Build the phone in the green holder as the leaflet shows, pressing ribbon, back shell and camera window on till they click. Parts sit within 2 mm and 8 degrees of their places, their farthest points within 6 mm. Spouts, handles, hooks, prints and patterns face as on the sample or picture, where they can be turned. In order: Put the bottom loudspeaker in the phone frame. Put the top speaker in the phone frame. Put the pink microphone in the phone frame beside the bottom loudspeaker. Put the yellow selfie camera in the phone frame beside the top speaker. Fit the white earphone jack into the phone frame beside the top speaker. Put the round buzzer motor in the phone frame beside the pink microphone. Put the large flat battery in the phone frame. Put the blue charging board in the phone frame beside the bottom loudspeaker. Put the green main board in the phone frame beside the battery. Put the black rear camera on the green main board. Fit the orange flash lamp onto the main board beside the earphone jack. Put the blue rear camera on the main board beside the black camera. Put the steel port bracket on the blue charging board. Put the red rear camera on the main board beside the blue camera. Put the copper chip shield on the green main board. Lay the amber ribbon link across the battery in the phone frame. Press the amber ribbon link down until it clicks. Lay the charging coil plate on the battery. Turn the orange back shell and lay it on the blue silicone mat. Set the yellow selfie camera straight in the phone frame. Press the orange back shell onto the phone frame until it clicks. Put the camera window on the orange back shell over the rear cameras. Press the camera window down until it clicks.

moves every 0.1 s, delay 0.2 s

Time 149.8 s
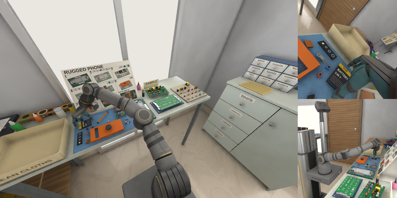C539 R402619342500600500416500446050t513496605i513581605m505537562e491595329

R501506500
R501507500i500501500
R501506500
hold
hold
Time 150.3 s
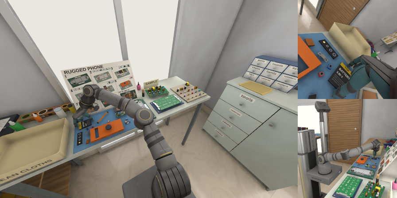C539 R402621342500600500416500446050t513497605i513582605m505537563e492596329

hold
hold
R500501500
hold
Rt499499500
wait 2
Rt500505500i500496500
hold
Ri500495500
Rt500506500i500494500
Rt500506500
Rt500506500i500493500
Rt500506500i500493500
Rt500507500i500493500
Rt501505501i501495501
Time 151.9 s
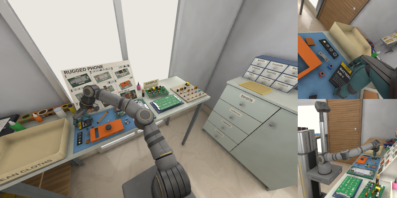C539 R406622340500600500416500446043t513501604i512577605m505537563e496597328

Rt501510501i501491501m500500498
Rt501514501i502486501m500500497
Ri501486500
Rm500500497
Rm500500497
hold
R501502501
Rm500500497
hold
